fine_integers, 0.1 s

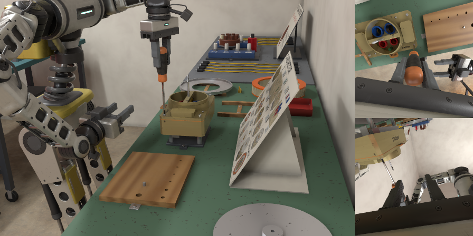R 267 -158 152, 25 96 15, -97 25 -1, 48. L 373 -86 274, 0 0 -100, -43 -91 0, 31. Base. Camera 693 -1163 529, -24 90 -36, 97 24 -4
26722,-15791,15167,-9308,11838,10694,4820,37285,-8579,27387,30651,-6843,59,3080,0,0,0

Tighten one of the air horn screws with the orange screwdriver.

26726,-15806,15174,-9297,11847,10706,4820,37344,-8511,27087,29355,-11466,-15,1396,2,3,1
